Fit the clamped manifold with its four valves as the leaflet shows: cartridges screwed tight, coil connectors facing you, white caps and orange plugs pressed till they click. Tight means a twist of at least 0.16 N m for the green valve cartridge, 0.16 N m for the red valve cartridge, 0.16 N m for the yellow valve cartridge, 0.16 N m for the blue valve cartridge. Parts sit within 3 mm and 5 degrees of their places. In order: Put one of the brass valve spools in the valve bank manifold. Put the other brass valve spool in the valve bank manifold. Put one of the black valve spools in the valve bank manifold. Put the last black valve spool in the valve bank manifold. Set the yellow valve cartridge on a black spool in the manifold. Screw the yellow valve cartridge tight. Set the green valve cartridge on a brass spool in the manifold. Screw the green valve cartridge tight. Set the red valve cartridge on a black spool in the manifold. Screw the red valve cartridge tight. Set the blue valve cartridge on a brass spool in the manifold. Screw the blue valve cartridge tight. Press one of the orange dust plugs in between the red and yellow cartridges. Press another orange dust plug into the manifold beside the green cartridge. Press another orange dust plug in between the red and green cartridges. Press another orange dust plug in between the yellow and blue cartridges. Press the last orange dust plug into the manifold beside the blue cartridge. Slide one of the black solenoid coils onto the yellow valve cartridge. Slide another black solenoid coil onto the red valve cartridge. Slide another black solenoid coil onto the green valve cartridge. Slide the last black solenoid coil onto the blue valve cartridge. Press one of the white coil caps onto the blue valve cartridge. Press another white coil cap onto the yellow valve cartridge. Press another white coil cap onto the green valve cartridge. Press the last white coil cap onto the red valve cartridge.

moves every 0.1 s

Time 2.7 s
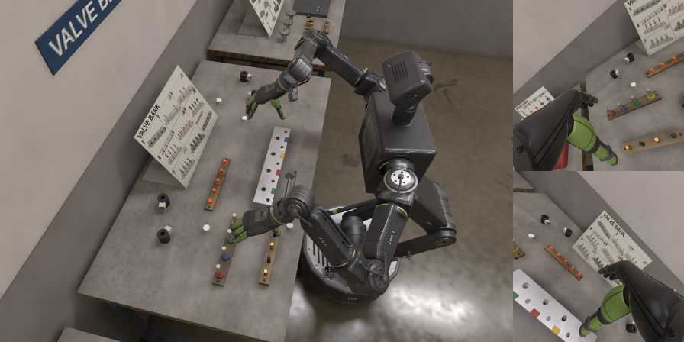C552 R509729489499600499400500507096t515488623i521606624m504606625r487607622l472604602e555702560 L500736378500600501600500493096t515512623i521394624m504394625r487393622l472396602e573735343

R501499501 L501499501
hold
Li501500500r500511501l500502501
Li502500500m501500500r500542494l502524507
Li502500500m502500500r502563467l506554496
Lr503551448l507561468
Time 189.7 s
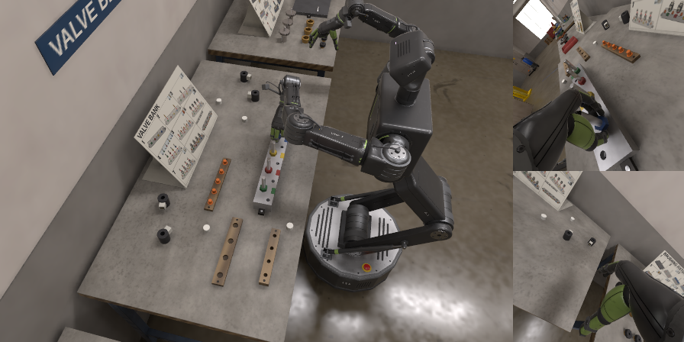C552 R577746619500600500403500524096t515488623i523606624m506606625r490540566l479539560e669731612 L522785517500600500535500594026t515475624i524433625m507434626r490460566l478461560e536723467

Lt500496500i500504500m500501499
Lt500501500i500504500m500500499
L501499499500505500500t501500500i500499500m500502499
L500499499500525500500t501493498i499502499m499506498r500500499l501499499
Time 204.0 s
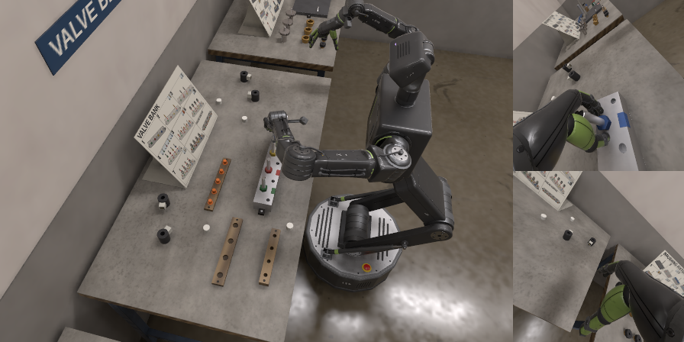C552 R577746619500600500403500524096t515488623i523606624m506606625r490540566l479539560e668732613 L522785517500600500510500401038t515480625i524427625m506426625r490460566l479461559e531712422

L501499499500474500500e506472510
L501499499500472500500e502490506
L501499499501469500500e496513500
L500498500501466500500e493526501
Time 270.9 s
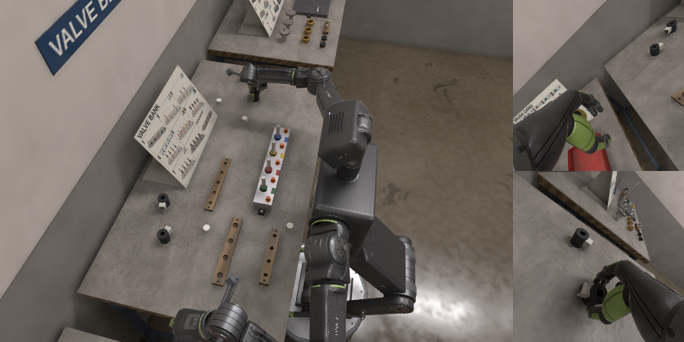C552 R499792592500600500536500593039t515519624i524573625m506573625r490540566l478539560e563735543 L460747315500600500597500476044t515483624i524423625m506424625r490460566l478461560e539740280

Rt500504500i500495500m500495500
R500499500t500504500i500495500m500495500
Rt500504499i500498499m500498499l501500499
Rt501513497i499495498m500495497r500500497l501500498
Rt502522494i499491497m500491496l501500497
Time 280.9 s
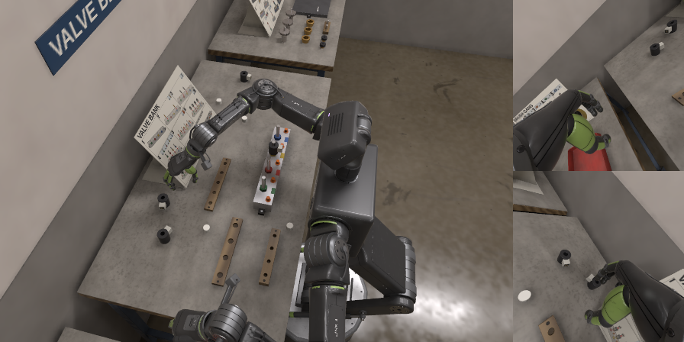C552 R432763440501600499403501475061t515509624i524585626m506585625r490540566l479539560e506720506 L460747314500600500597500477044t515483624i524423625m506424625r490460566l478461560e539740280

R445506502500510501500
R450513514500507501500e485507467
R469529515e491514481
R488541508
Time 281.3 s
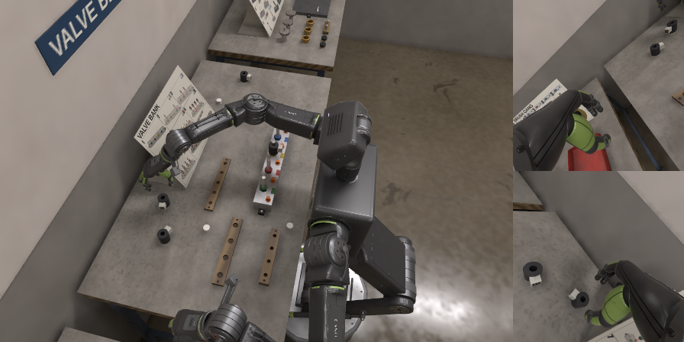C552 R412769442501600499401501485061t515509624i524585626m506585625r490540566l479539560e499723492 L460747314500600500597500476044t515483624i524423625m506424625r490460566l478461560e539740280

R498539504
R501525502
R502511502
hold
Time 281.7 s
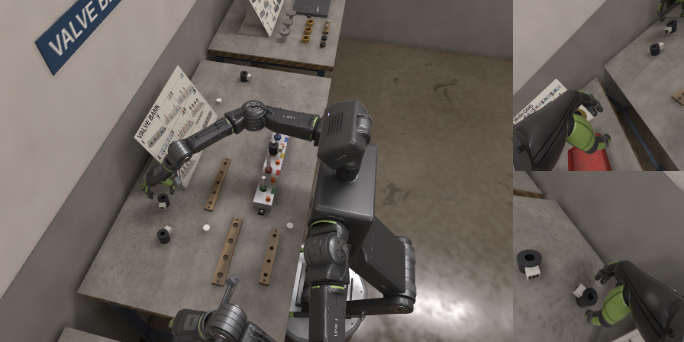C552 R412781443501600499401501485061t515509624i524585626m506585625r490540566l479539560e498730492 L460747314500600500597500476044t515483624i524423625m506424625r490460566l478461560e539740280

hold
R501499501
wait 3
R502498501
hold
hold
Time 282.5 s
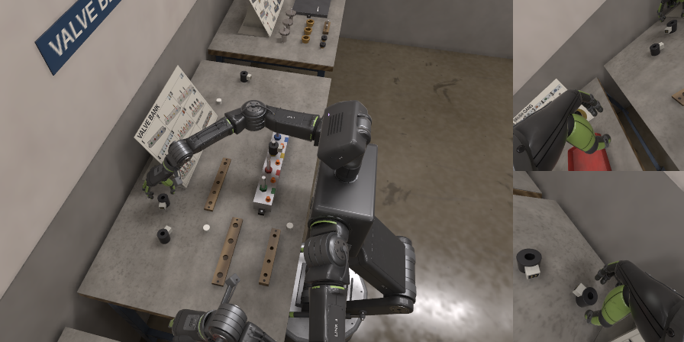C552 R412781443500600499401500485061t515509624i524585626m506585625r490540566l479539560e498730492 L460747314500600500597500477044t515483624i524423625m506424625r490460566l478461560e539740280

hold
R501505501500501500500t500506500i500495500m500495500
R501511501
R500519501i500495500m500495500
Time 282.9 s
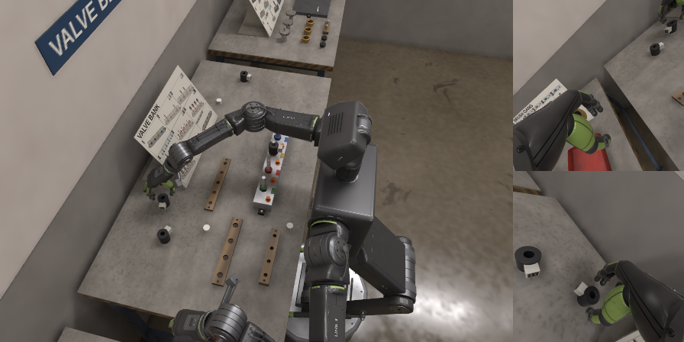C552 R412785443501600499401500486052t515514624i524580626m506580625r490540566l479539560e498731492 L460747314500600500597500476044t515483624i524423625m506424625r490460566l478461560e539740280

R500522501500501501500t500504500i500495500m500495500
R501518501t500504500i500495500m500495500
R502511500i500494500m500495500
R501505501t500504500i500494500m500495500
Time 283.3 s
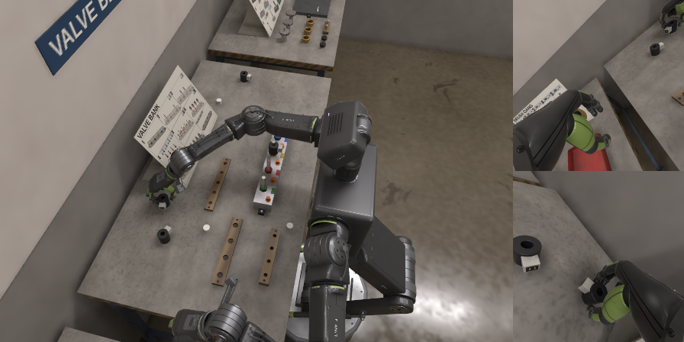C552 R411792443500600500401500487042t515518624i524574626m506574625r490540566l479539560e499736491 L460747314500600500597500476044t515483624i524423625m506424625r490460566l478461560e539740280

R501501500t500504500i500494500m500495500
Rt500504500i500494500m500495500
Rt500504500i500494500m500494500
Ri499497499m500498499
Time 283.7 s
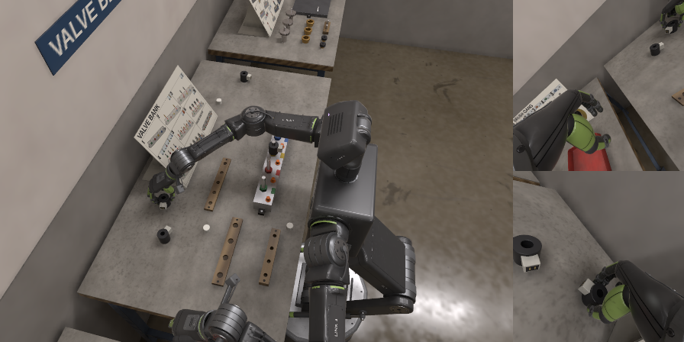C552 R411792443500600500401500487035t515520625i524569626m506570626r490540566l479539560e498736491 L460747314500600500597500476044t515483624i524423625m506424625r490460566l478461560e539740280

Rt501513497i499494498m500495497r500501498l500501498
Rt502522494i498491497m500492496r500500497l500500497
Rt502523494i499490497m500490497r500500497
R501498501t502523494i498488497m499489497r500500497l501500497
Rr500500497
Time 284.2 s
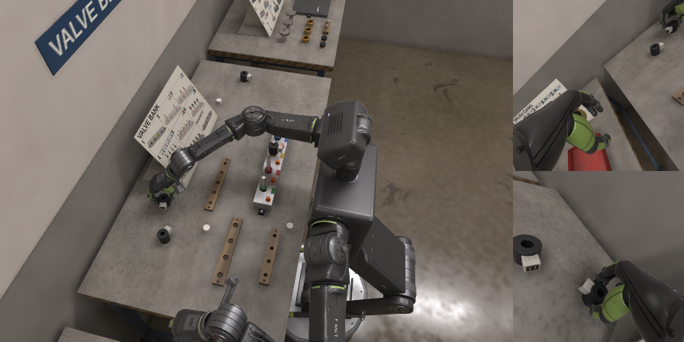C552 R411792443500600500401500487032t515522624i524569625m506570625r490540563l479539556e498736491 L460747314500600500597500476044t515483624i524423625m506424625r490460566l478461560e539740280

Rr500500497l501501498
Rr500500497l500500498
hold
Ri499488497r500501497l500500498
hold
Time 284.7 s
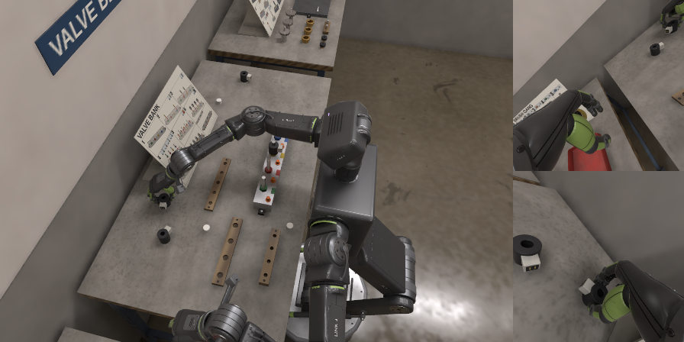C552 R411792443500600500401500487032t515522624i524569625m506569625r490540558l479540553e499736491 L460747314500600500597500476044t515483624i524423625m506424625r490460566l478461560e539740280

hold
R501486501r500501499l500501499
R501473501e499483501
R501456500
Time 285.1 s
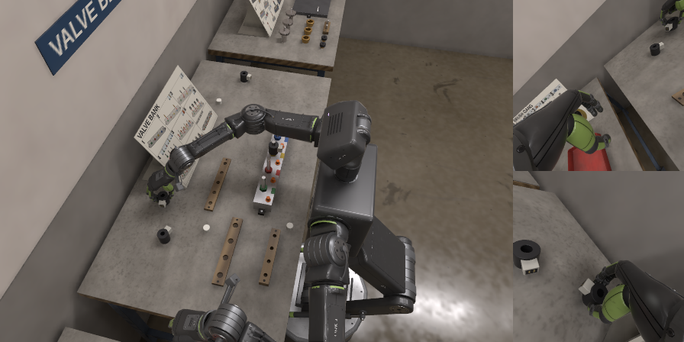C552 R411787443500600499401500487032t515522624i524568625m506569625r490542557l478541552e498733492 L460747314500600500597500476044t515483624i524423625m506424625r490460566l478461560e539740280

R503445500r499501499l500501499
R510442497500497500500
R521451493501493500500
R537468490500488500500e511481522
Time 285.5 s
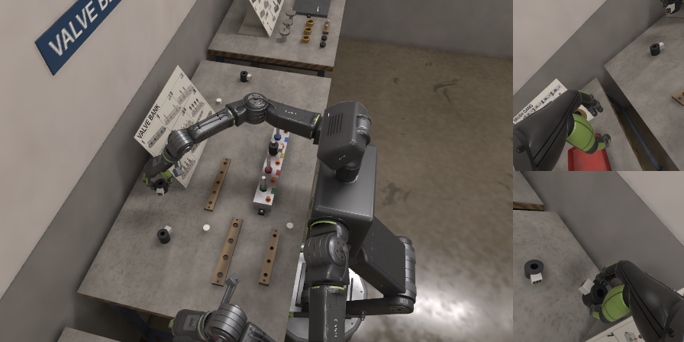C552 R416765441500600500402500482032t515522624i524568625m506569625r490542556l478542551e500722495 L460747314500600500597500477044t515483624i524423625m506424625r490460566l478461560e539740280

R552485491500484500500
R559494500500481499500
R560495508499479499500
R557496516500477499500
